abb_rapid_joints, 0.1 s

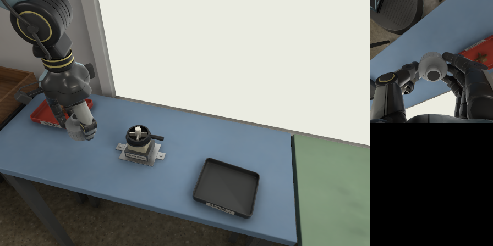R joints -25 71 -31 122 108 31 -131, 528 -44 113, 0 0 -100, 82 57 1, 62, tips 0 -40 175, 30 33 177, 0 46 178, -30 35 177. Torso joints 849. Camera 39 -234 605, 69 -11 -72, -11 -99 5
MoveAbsJ [-24.7,71.4,-31.0,121.5,108.0,31.1,-131.3], vmax, fine, tool0;
g_MoveTo 62.4;
Set_thumb [0.0,-39.9,175.1];
Set_index [30.3,33.3,177.0];
Set_middle [0.0,45.8,177.9];
Set_ring [-30.3,35.0,177.2];
Set_torso [849.1];

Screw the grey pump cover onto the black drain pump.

MoveAbsJ [-22.3,67.6,-33.7,123.9,102.2,31.9,-130.9], vmax, fine, tool0;
g_MoveTo 47.4;
Set_thumb [0.0,-16.2,168.6];
Set_index [30.3,25.7,175.4];
Set_middle [0.0,21.4,173.9];
Set_ring [-30.3,24.4,175.1];
